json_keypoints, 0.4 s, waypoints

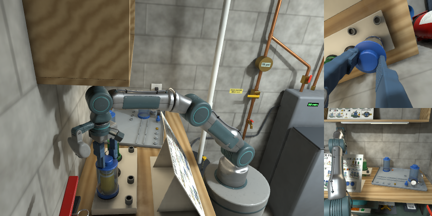R 472 505 190, 0 0 -100, 19 98 0, 41. Base. Camera 51 1014 720, 34 -84 -42, -91 -40 7
{"arm": {"points": [472.0, 505.1, 309.7, 466.4, 474.5, 189.8, 477.8, 534.9, 189.6]}, "base": [0.0, 0.0, 0.000]}

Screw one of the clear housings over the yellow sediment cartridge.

{"arm": {"points": [473.2, 504.6, 309.0, 467.2, 469.9, 188.8, 479.9, 540.4, 189.2]}, "base": [0.0, -0.1, -0.001]}
